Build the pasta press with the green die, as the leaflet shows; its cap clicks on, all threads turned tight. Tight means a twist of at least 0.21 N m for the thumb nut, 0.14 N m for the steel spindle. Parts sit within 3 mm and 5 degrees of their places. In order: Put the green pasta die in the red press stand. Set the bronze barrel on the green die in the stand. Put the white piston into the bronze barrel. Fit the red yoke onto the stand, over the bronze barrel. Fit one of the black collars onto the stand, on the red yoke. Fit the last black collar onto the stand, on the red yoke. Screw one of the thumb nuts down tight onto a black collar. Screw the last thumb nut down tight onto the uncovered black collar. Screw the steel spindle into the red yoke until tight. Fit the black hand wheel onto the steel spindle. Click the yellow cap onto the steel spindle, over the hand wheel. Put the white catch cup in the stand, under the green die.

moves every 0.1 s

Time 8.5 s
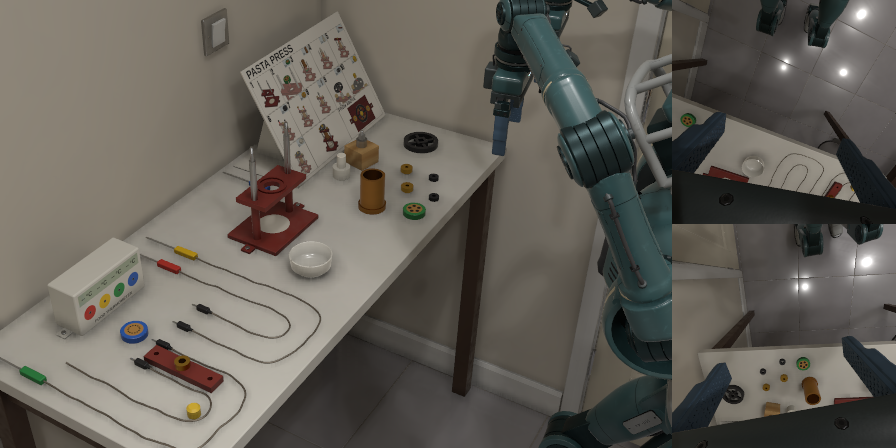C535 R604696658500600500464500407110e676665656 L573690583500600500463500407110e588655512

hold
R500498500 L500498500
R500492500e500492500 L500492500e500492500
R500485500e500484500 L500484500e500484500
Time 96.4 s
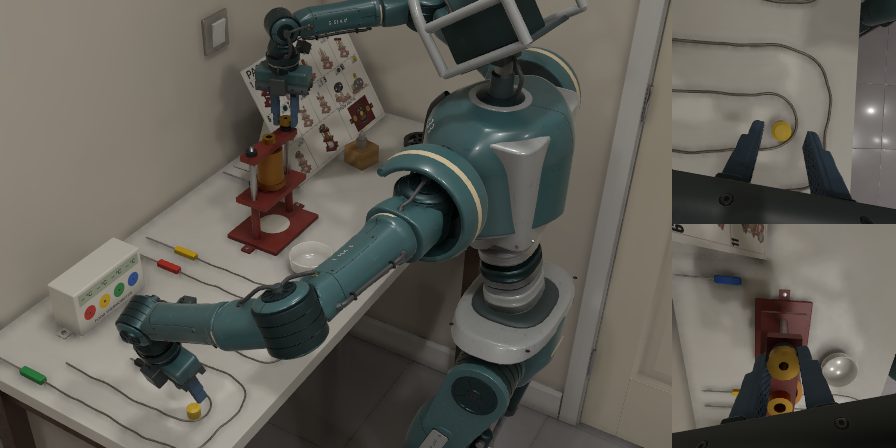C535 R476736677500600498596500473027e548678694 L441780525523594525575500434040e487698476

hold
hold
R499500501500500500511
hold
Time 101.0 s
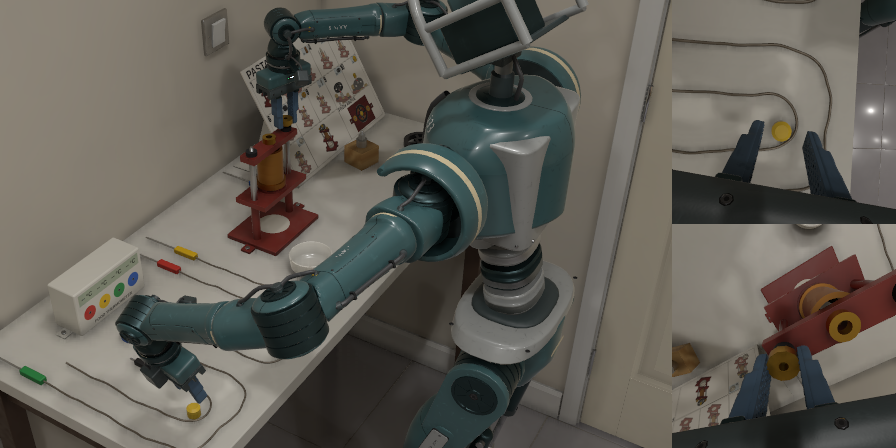C535 R476736677499600499418499442027e548686696 L441780525523594525575500434040e487697476

R499500499500558500500
R499500499500558500500
R499500499500558500500e501494499
R499500499500558500500
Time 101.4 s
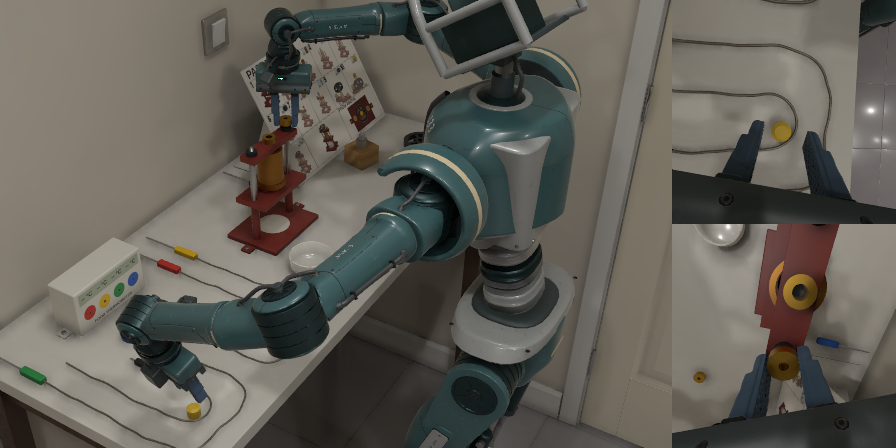C535 R476736677500600499402500522027e548684695 L441780525523594525575500434040e487698476

R499500499500558500500
R498500499500558500500
R498500499500558501500
R498500499500558501500
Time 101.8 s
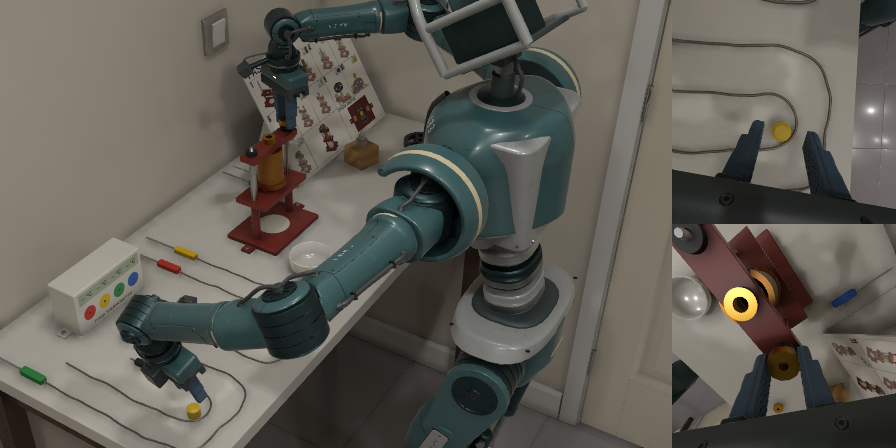C535 R476736677500600499451501587027e548683695 L441779525523594525575500434040e487698476

R498500500500558501500
R498500500500557501500
R498500500500558500500e500492498
R498500500500558500500
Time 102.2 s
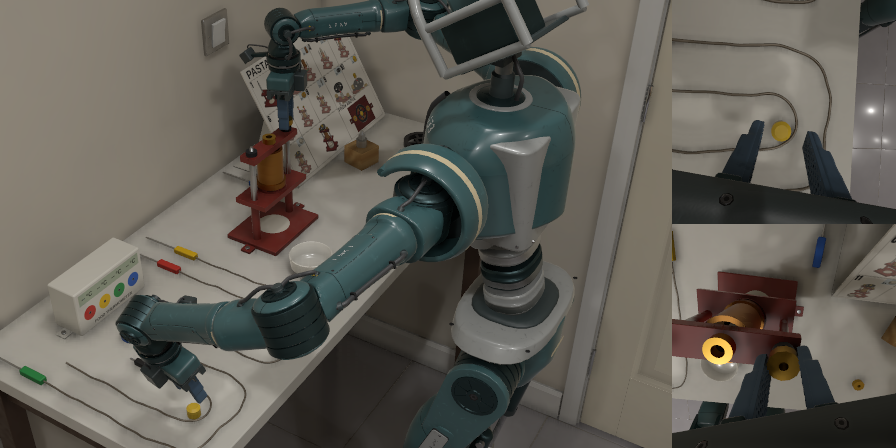C535 R476736677500600498532502595027e548682695 L441780525523594525575500434040e487698476

R498500500501558500500
R498500501501557500500
R498500501501557500500
R498500501501558500500
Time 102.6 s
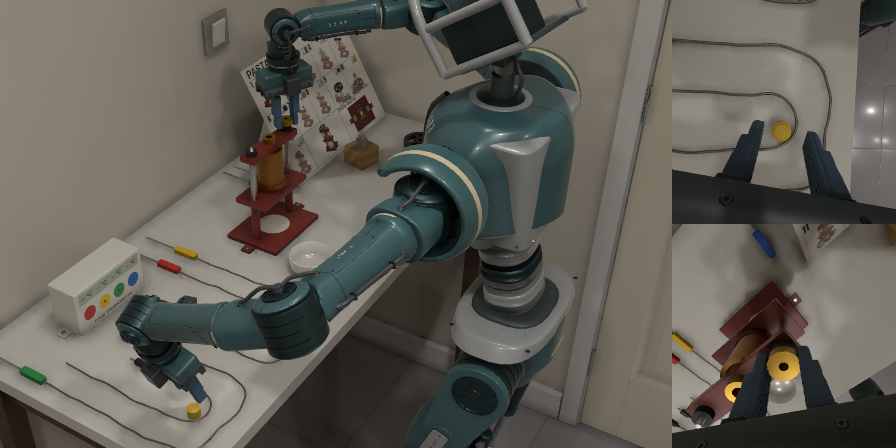C535 R476736677500600498591501541027e548680695 L441780525523594525575500434040e487698476

R498500501501558500500
R499500501501558500500
R499500501501558500500
R499500501501545500500
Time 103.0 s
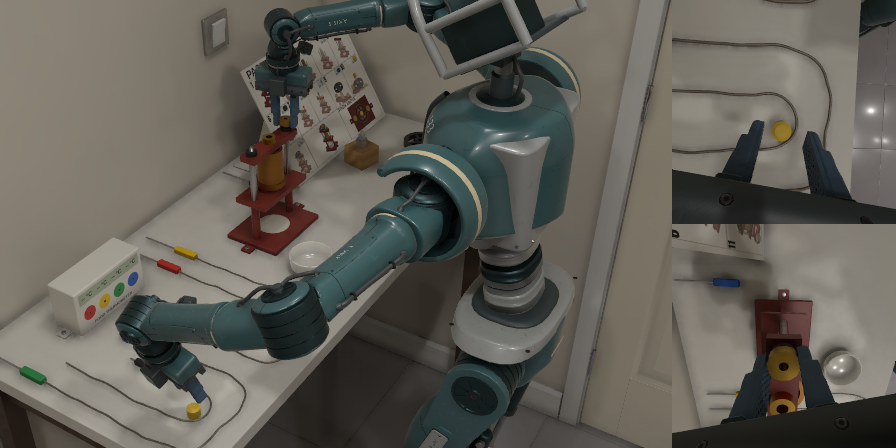C535 R476736677500600498595500469027e548678694 L441780525523594525575500434040e487698476

R499500501501523500500
hold
R499500501500501500500
hold
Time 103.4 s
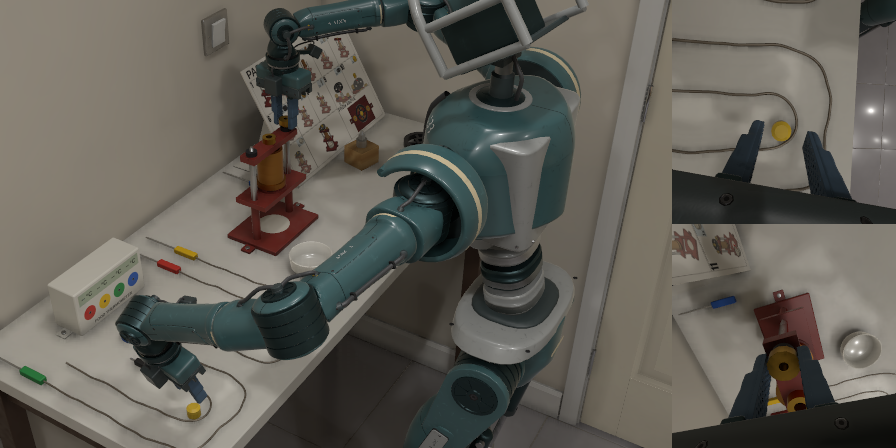C535 R476736677500600498581499441027e548678694 L441780525523594525575500434040e487698476

hold
R500500501500499500511
hold
hold
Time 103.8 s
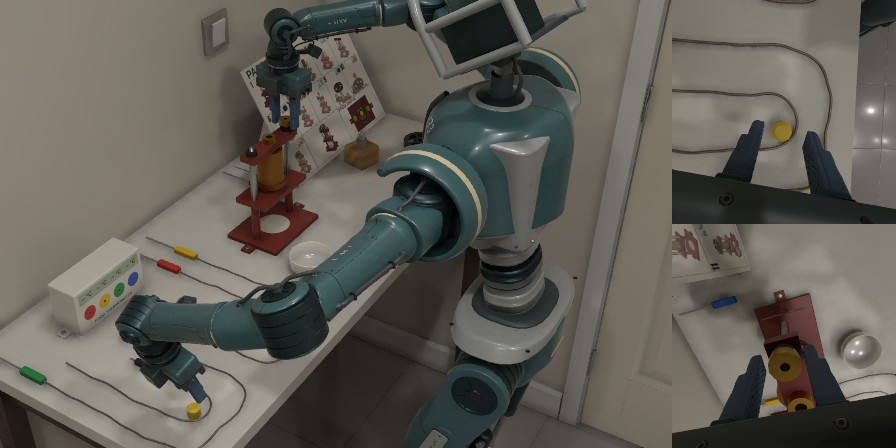C535 R476736677500600498581499442038e548678694 L441780525523594525575500434040e487698476

R500500500500500500500
R500500500500488500500
R500500500500468500500
R500500500500452500500
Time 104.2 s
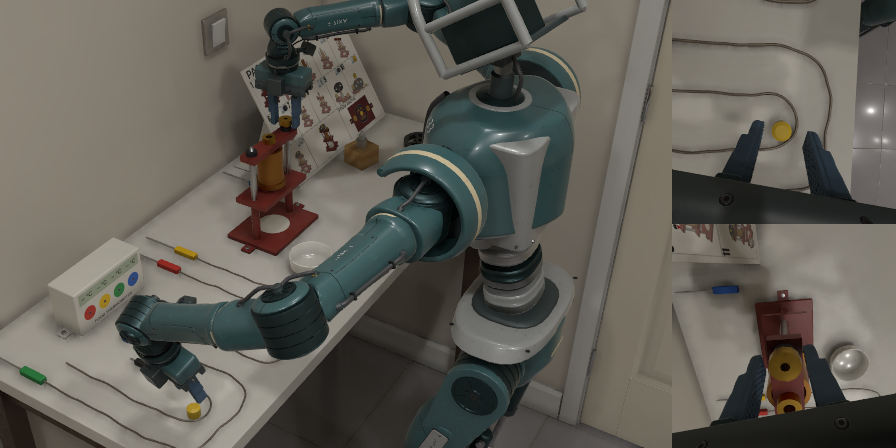C535 R476736677500600499591500459038e548678694 L441780525523594525575500434040e487698476

R500500500500446500500
R500501500500446500500e499501500
R500500500500446500500
R500500500500446500500
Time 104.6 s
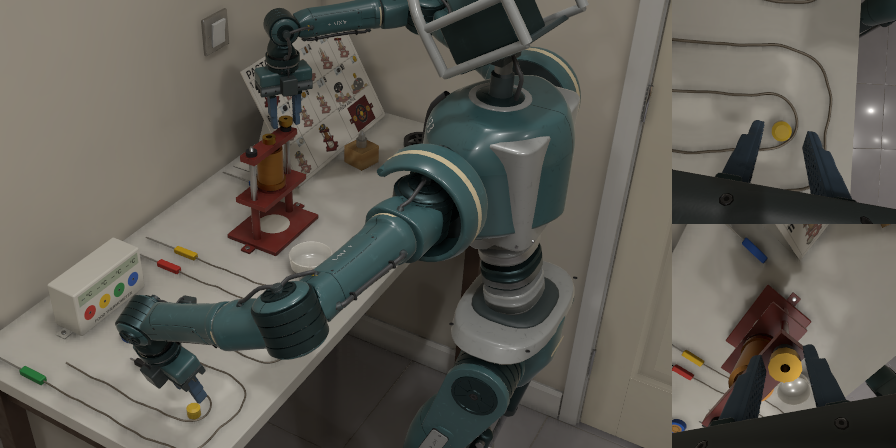C535 R476736677500600499594501535038e548679694 L441780525523594525575500434040e487698476

R500500500500445500500
R500500500500446500500
R500500500500446500500
R500500500500446500500
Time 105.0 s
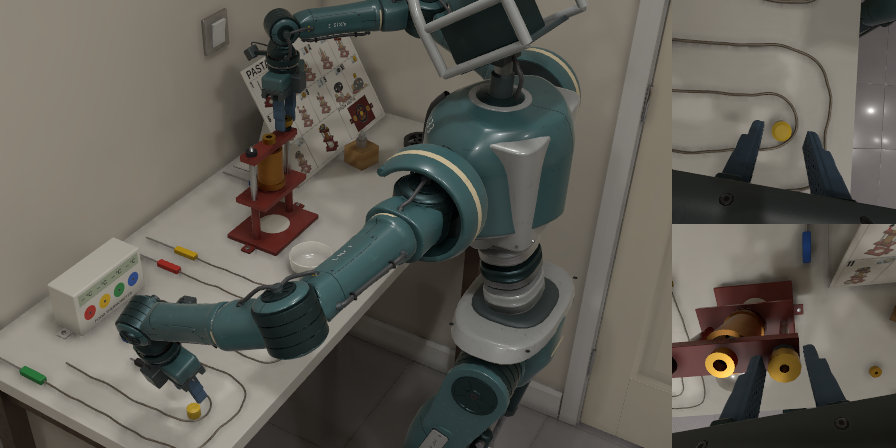C535 R476736677500600499541501591038e548681695 L441780525523594525575500434040e487698476

R500500500500446500500
R500500500500446500500
R500500500500446500500
R500500500500446500500
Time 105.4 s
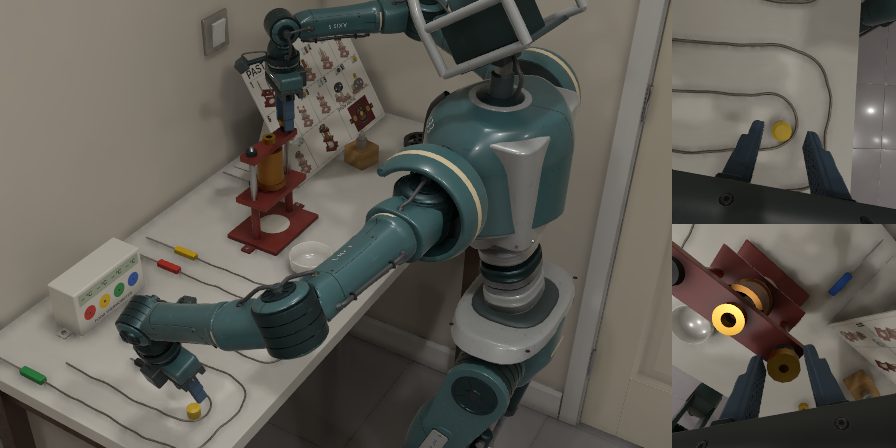C535 R476736677499600499456501590038e548683695 L441780525523594525575500434040e487698476

R500500500500446500500
R500500500500446500500
R500500500500446500500
R500500500500446500500
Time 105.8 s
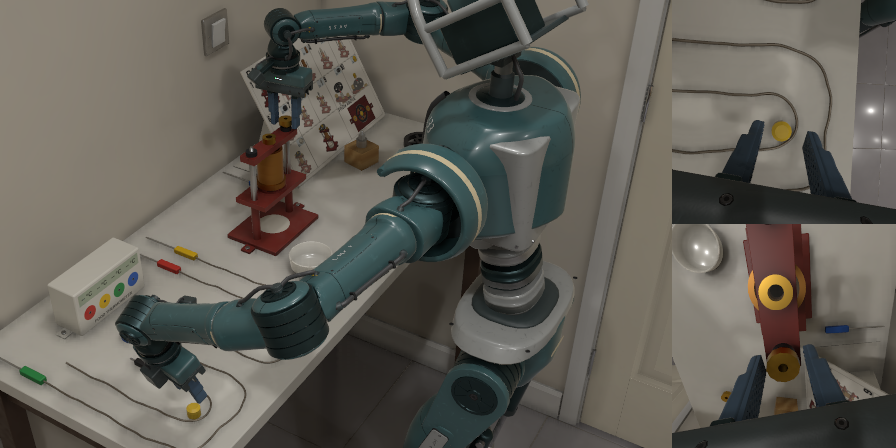C535 R476736677499600499406500533038e548685696 L441780525523594525575500434040e487698476

R500500500500445500500e500499500
R500500500500445499500
R500500500500446499500
R499500500500446500500
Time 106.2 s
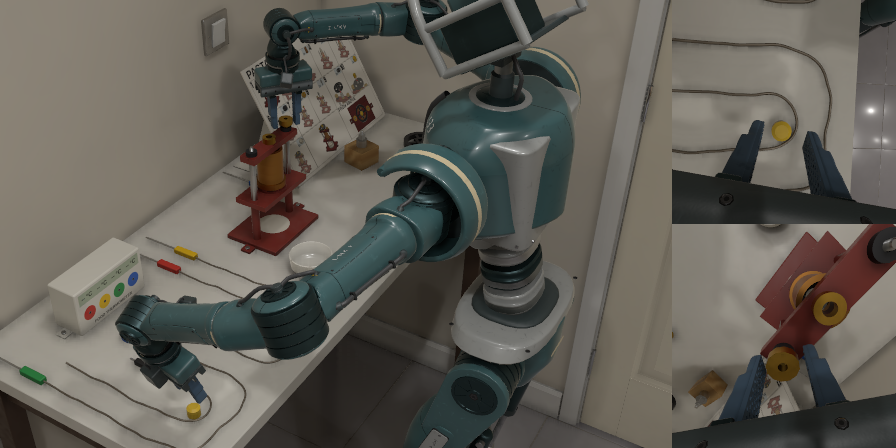C535 R476736677500600499406499465038e548685695 L441780525523594525575500434040e487698476

R500500500500446500500
R500500500500457500500
R500500500500478500500
R500500500
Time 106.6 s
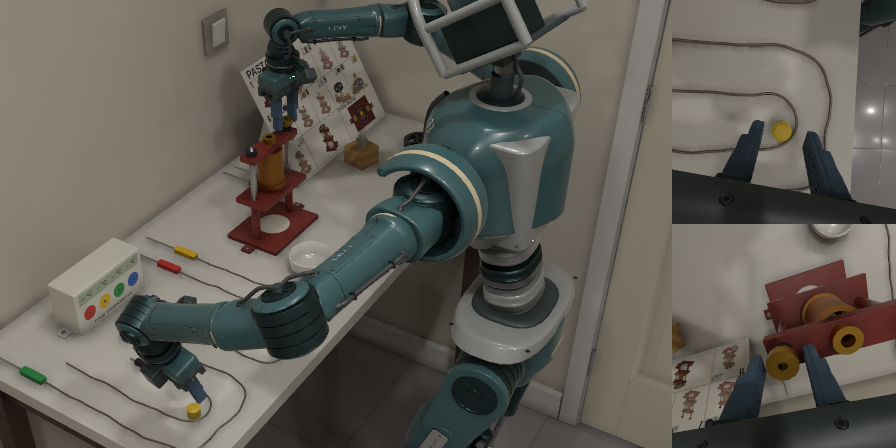C535 R475736677499600499441499419038e548686696 L441780525523594525575500434040e487698476

hold
hold
hold
R500500500500500500479
hold
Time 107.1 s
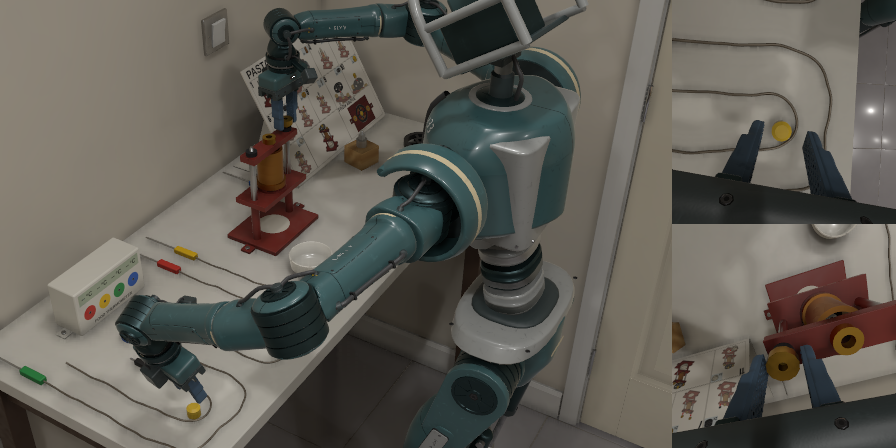C535 R476736677500600499441499419029e548686696 L441780525523594525575500434040e487698476

hold
hold
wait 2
R499500499500512500500
R499500499500533500500
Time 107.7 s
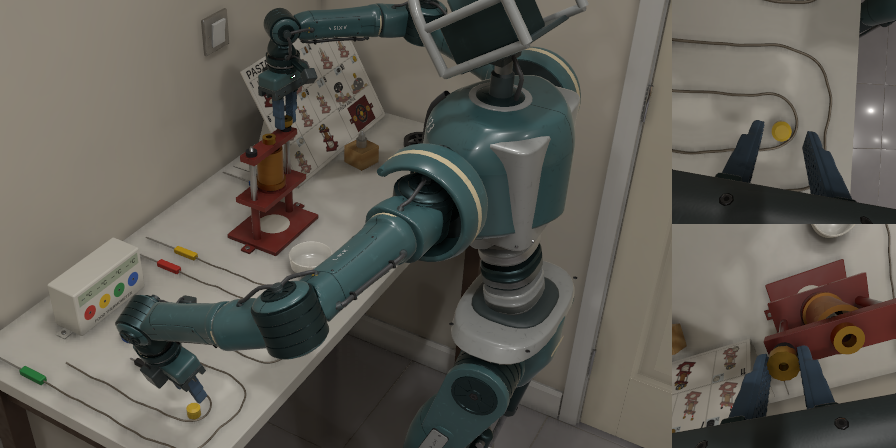C535 R476736677500600499440499420027e548686696 L441780525523594525575500434040e487698476

R499500499500549500500
R499500499500555500500
R499500499500556500500e500495499
R499500499500555500500
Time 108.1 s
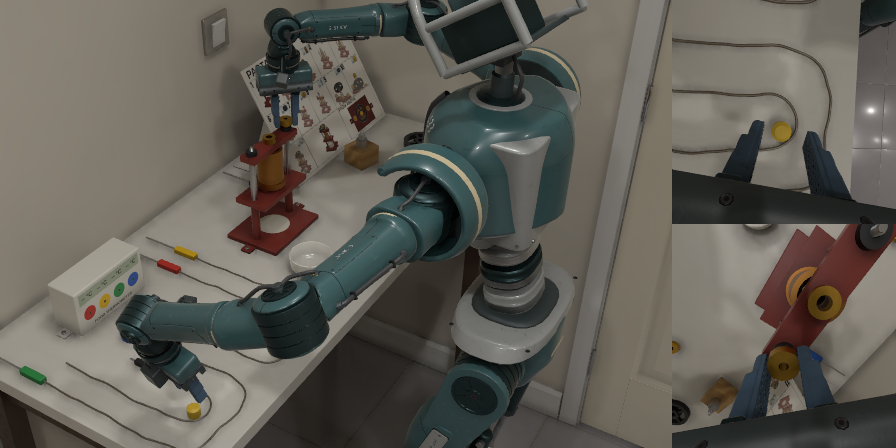C535 R476736677500600499401500486027e548685695 L441780525523594525575500434040e487698476

R499500499500555500500
R499500499500556500500
R499500499500556500500
R498500499500555500500
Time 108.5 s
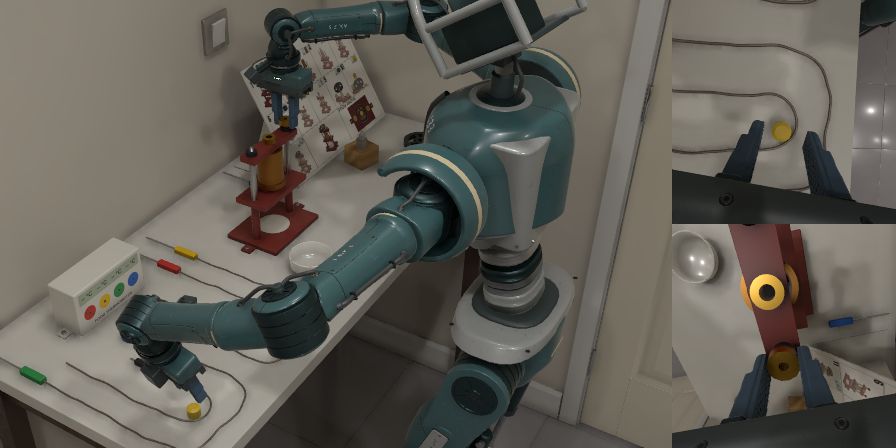C535 R476736677500600499421501561027e548684695 L441780525523594525575500434040e487698476

R498500499500556500500
R498500499500556500500e501494499
R498500500500556500500
R498500500501556500500
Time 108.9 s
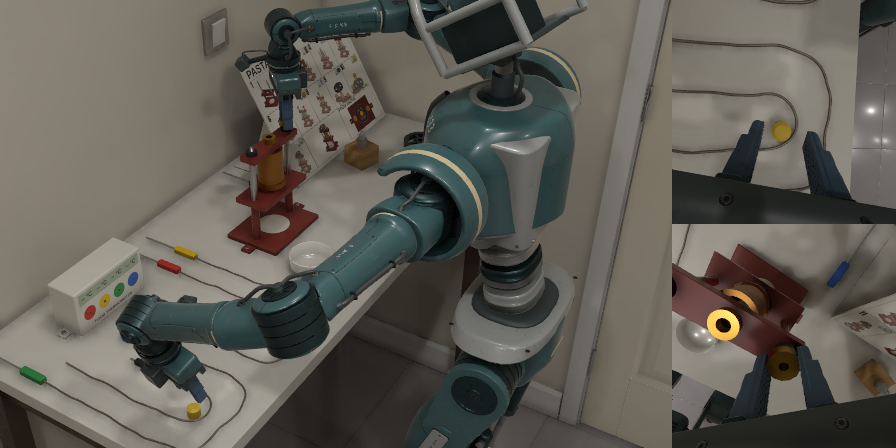C535 R476736677500600498488502599027e548682695 L441779525523594525575500434040e487697476

R498500500501557500500
R498500500501556501500
R498500500501556501500
R498500501500556500500
